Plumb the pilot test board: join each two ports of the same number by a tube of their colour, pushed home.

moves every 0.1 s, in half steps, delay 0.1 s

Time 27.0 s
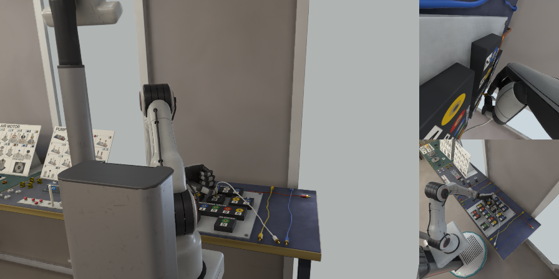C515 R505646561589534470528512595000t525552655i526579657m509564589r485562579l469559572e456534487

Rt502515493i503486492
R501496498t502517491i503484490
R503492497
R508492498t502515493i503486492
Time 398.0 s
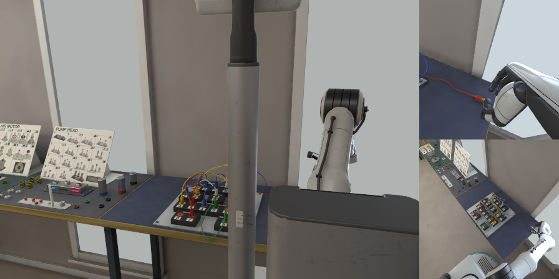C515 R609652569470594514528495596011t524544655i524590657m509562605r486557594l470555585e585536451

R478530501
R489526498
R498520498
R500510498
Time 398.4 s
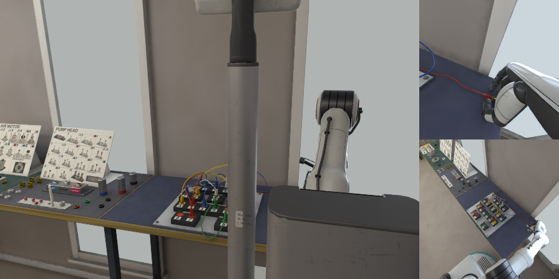C515 R604658570471595514529495596011t524544655i524590657m509562605r486557594l470555585e583538454

hold
hold
hold
Rt500504500i501494500
hold
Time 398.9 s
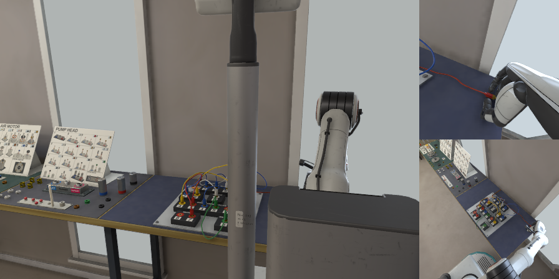C515 R604660570470595514528495596011t524544654i525590657m509562605r486557594l470555585e584539454

Rt500504500i501494499
Rt500503500i501494499
Ri500495500
Rt500503500i500495500
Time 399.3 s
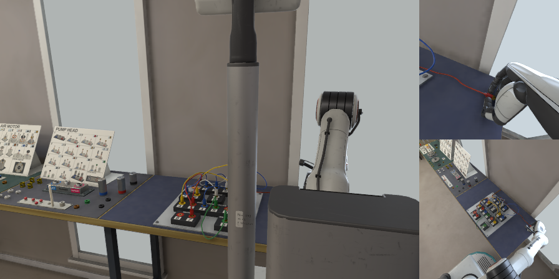C515 R604660570470595514528495596002t524549655i526582656m509562605r486557594l470555585e584539454

Rt500503500i500495500
Rt500504500i500500499
Rt501503498i501496498m500500499r500501499l500500499
Rm500500497r500501497l500500497
Rt500503498i501495498m500500496r500500496
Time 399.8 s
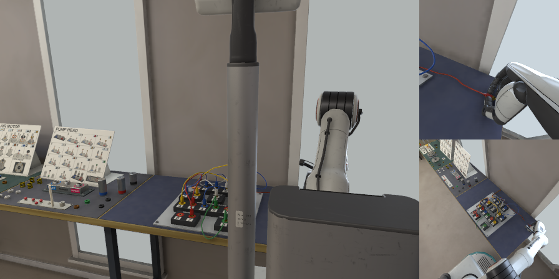C515 R604660570470595514528495596000t525551655i526580657m509562605r486557593l470556584e584539454

Rm500500496r500500496l501501497
hold
Rm500500498r500501498
hold
R507494496
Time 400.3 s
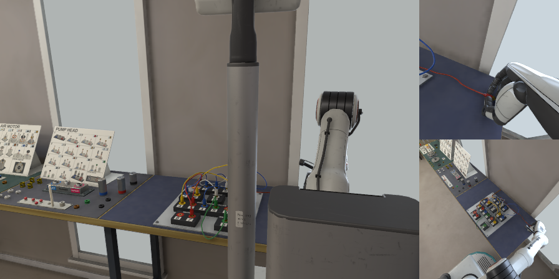C515 R604659570470595514528495596000t525551654i526579656m509562600r486557589l470556580e584539454

R521484493502502500500
R542474487504506501500
R563468478506510501500t500504498i500495498m500500499r500500499l500500499
R580468473510516498500
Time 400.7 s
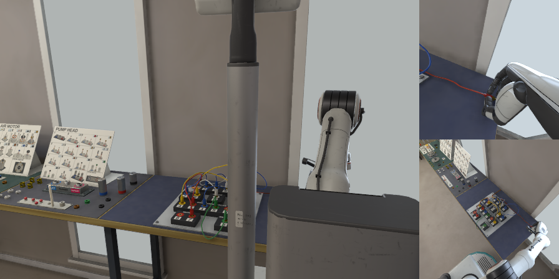C515 R608657569471594516530494595000t525551654i526579656m509562599r486558589l470557580e585538453

R589470469514522497500t501506498i501494498m500500498r500501498l500500498
R593476464516526497500
R594480464515528495500t501508497i501493497m500500498r500501498l500501498
R588484463513530493500t501509497i502492496m500500498r499501498
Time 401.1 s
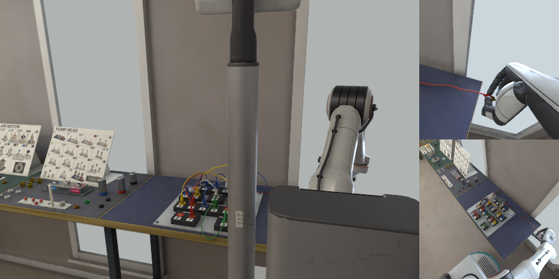C515 R627650563476593529544484588000t525551655i526578657m509562598r486558587l470557579e589534446

R582486462513530493500
R575488459513528493500t501510496i502491495m500501498r500501498l501500498
R569490459510528492500
R562490456508528490500t501510495i501489494m500501497r500501498
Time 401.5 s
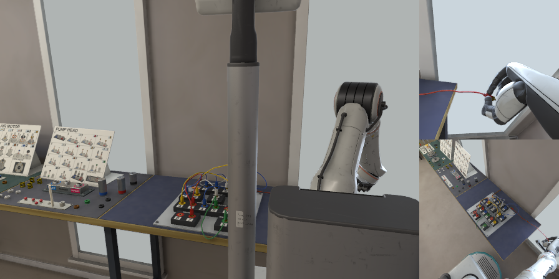C515 R646647556487590542561473575000t525552655i527578657m509562595r486559585l469558577e591532441

R559490449506530491500
R555492441506532491500t501512494i502488493m500500498r499500498l500501499
R543490434502534491500
R531490426498534492500t502513494i503487493m500500498r500501498l500501498
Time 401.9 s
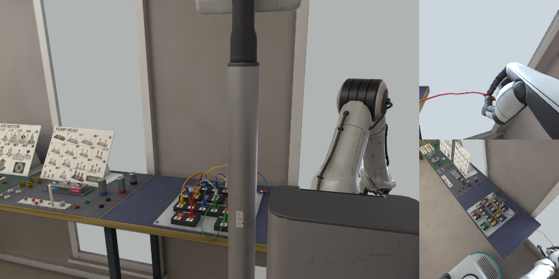C515 R661645545503587549574465558000t525552655i526578657m509563593r486560583l470558575e591529437

R513490417494534493500
R498492413493536495500
R477494413489534498500t501514493i501486492m500501498r500501498l500501499
R462496416488532501500
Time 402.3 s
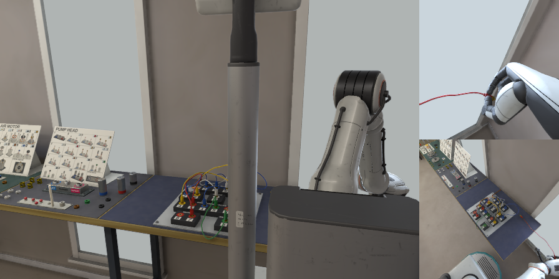C515 R666643528519588544585463538000t525552655i528578657m509563591r486561581l469559573e585523430

R451496425486530503500
R442498430487528505500
R434498438487528505500
R426500442487528505500
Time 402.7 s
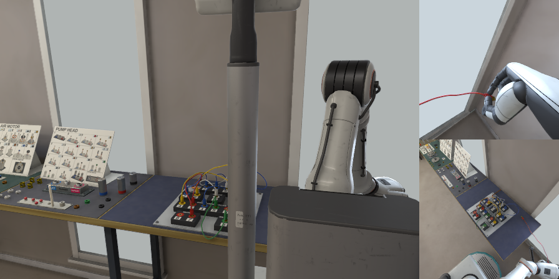C515 R657643510526591532592467520000t525552655i526578657m509564589r486561580l469560573e574518423

R417500444485528507500
R411502447485528507500
R406502454488528509500
R403504459490526508500
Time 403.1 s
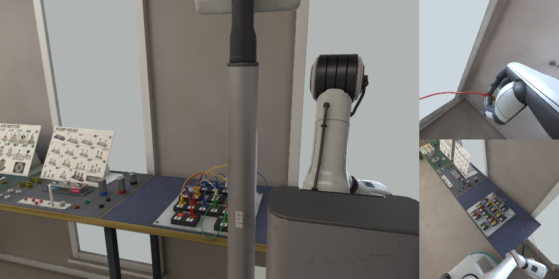C515 R640643497528594519596471502000t525552655i526578657m509564589r486561580l469560573e565515417

R403504466492524510500
R400506470494522509500
R397506477496522511500
R396508483498520511500
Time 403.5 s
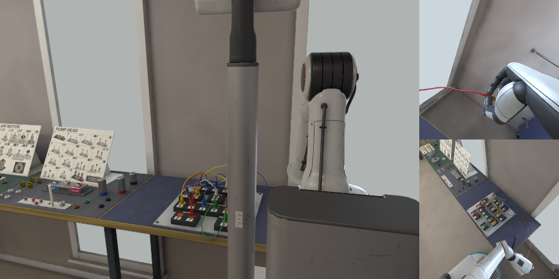C515 R619644488525596509596476485000t525552655i526578657m509564589r486561580l469560573e560514414

R398508491500514510500
R395510498504512511500
R397512506510508510500
R397516514514504509500
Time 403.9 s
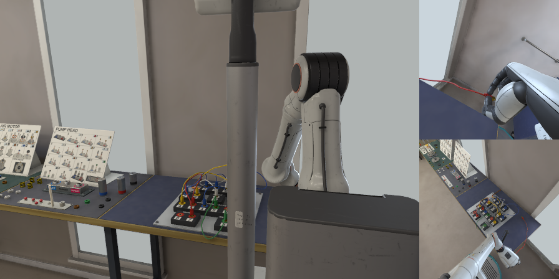C515 R596646485521597508594482472000t525552655i526578657m509564589r486561580l469560573e555514415

R400520521516502509500
R405524526520498508500
R418530528520496506500
R434536526520494506500
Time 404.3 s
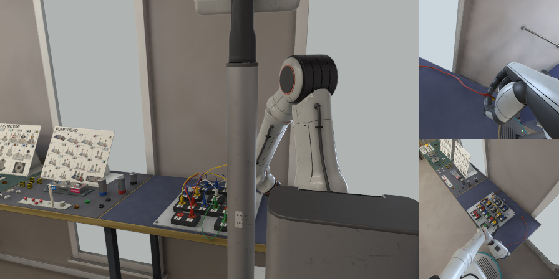C515 R575651489517597520594489469000t525552655i526578657m509564589r486561580l469560573e550515419

R459536521513496505500
R480530512507496505500
R491516506505498503500
R498504500
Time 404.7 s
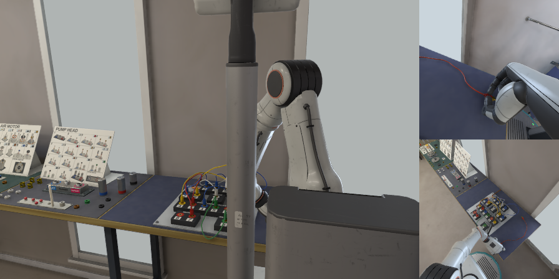C515 R565658494515595529595494470000t525552655i526578657m509564589r486561580l469560573e545517425

Rt502512494i503488493l501500499
Rt501508496i502492495m500500499r499500499
Rt501506497i502493496
hold
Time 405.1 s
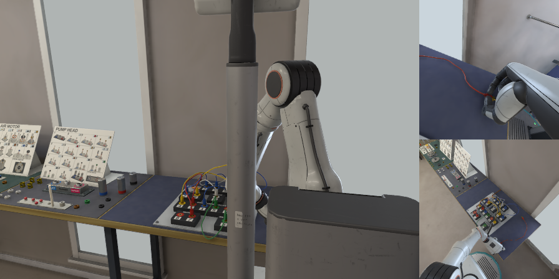C515 R564659494514594530595495470000t525552655i527578657m509564589r486561580l469560572e545518425

Ri501493496
R502500502m500500501
hold
hold
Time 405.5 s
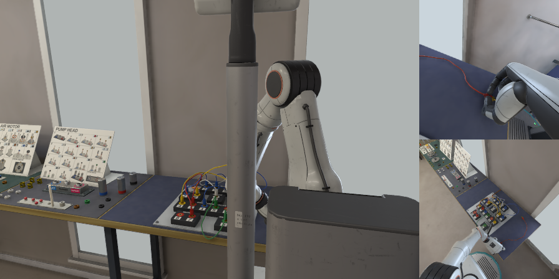C515 R565659494514594530595495470000t525551655i527578657m509564588r485561579l469560572e545518426

hold
Rt500503498i500497498
Rt499500500i500499500l500500501
Rt500499500i500501500l500500501
Rt500498500i500502500l501500500
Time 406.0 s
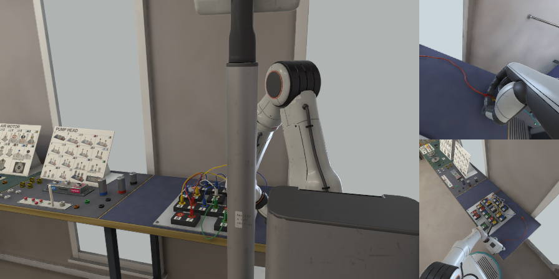C515 R565659495514594530595495470000t525551655i526578657m509564589r485561579l469560572e545518426

R502498498t501498500i500503500l501500500
Rt500497500i500503500
Rt500492500i499510500m500498506r501497504l501497503
Rt500494499i499509499m500499508r501496505l500498504
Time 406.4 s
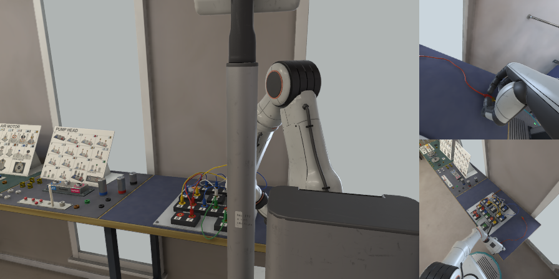C515 R565659494514594530595495470003t525549655i526581657m509564589r485561579l468560572e545518426

Rt500497499i499506499m499499508r500498509l501497508
Rm499500509r500499506l501499505
Rm500499507
Rt500500501m500500503r500500503l501500502
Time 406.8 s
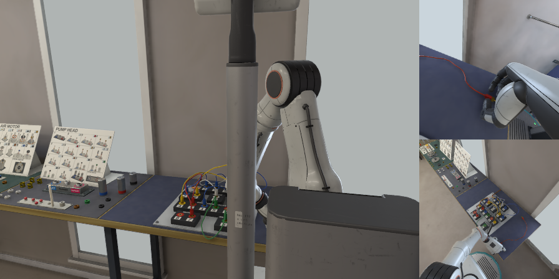C515 R565659494514594530595495470012t525543654i525590656m509562599r486558588l469556579e545518426

Rm500500503r500500503l501500502
Rr500500503l500500502
Rr500500503l500500503
hold
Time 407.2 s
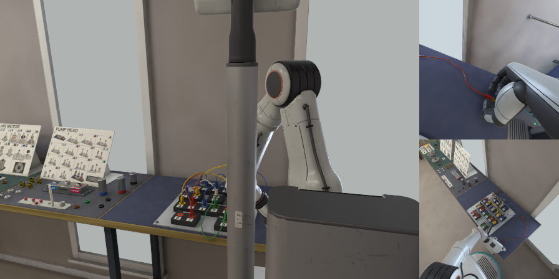C515 R565659494514594530595495470011t525543655i525590656m509562605r486557592l469556582e545518426

R500498500
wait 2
R502498498
hold
R505492505502496500500
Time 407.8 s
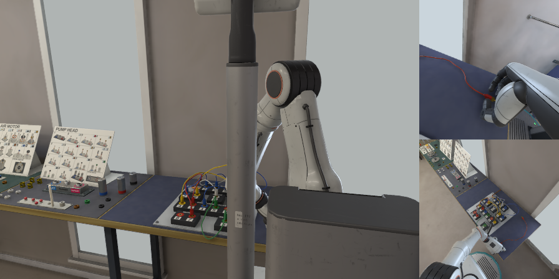C515 R564659495514594530595495470011t525543655i525590656m509562605r486557593l469556584e545518425

R510478518504492499500
R518474537508486500500
R527480558512478499500
R532490573516472501500
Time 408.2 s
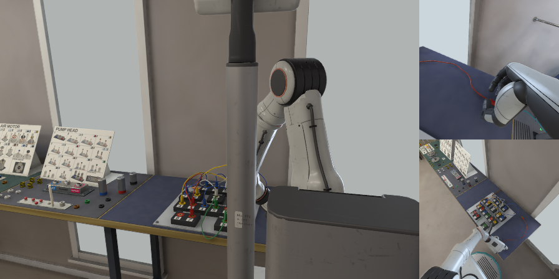C515 R567655501512593535597496478011t525543655i525590656m509562605r486557593l469556584e547516423

R533496577519468502500
R535498576519468502500
R534500574519468502500
R532500573519468502500
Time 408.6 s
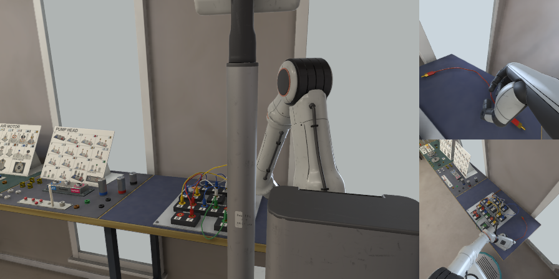C515 R574654519501588547600498501011t525543655i525590656m509562605r486557593l469556584e551516424

R528500564517468503500
R524498556513470503500
R521498551511470504500
R521496549511472504500
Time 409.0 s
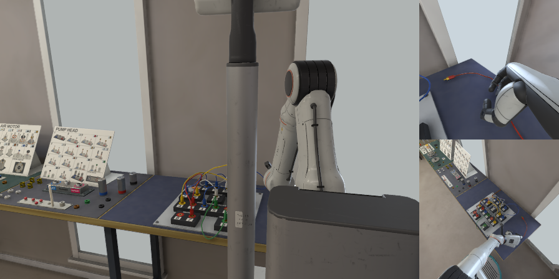C515 R579654534487583554597500525011t525543655i525590656m509562605r486557593l469556584e556518429

R519496543509472502500
R517496541509472502500
R517496539506472501500
R516496537504474501500
